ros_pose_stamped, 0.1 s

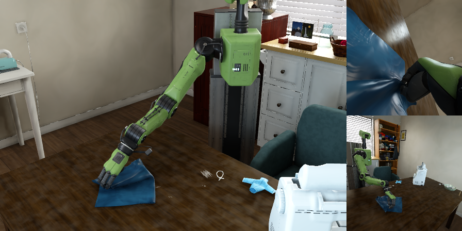R 627 -554 22, -5 -46 -89, 96 -27 8, 0, tips 17 46 119, 21 62 125, 4 60 124, -12 59 122. Camera 1775 -226 857, -90 -5 -42, -5 100 -2
pose: {position: {x: 0.6268, y: -0.5541, z: 0.0223}, orientation: {x: 0.781, y: 0.577, z: -0.163, w: 0.173}}
gripper: {position: 0.0000}
thumb: {thumb_x: 0.0174, thumb_y: 0.0464, thumb_z: 0.1193}
index: {index_x: 0.0209, index_y: 0.0617, index_z: 0.1248}
middle: {middle_x: 0.0042, middle_y: 0.0603, middle_z: 0.1240}
ring: {ring_x: -0.0122, ring_y: 0.0592, ring_z: 0.1219}

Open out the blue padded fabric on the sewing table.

pose: {position: {x: 0.6248, y: -0.5533, z: 0.0221}, orientation: {x: 0.781, y: 0.578, z: -0.162, w: 0.172}}
thumb: {thumb_x: 0.0194, thumb_y: 0.0654, thumb_z: 0.1103}
index: {index_x: 0.0199, index_y: 0.0426, index_z: 0.1177}
middle: {middle_x: 0.0040, middle_y: 0.0532, middle_z: 0.1218}
ring: {ring_x: -0.0122, ring_y: 0.0576, ring_z: 0.1219}
